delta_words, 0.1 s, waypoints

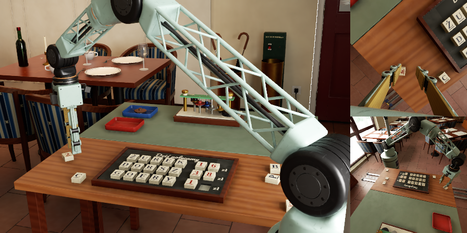R -392 623 1494, 2 100 -2, 42 -3 -91, 56. Base. Camera 690, -1 33 94, 100 2 0

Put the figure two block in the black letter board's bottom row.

R left 29 down 9 away 18 tipaway 1 ccw 3 tipleft 2 B500500500
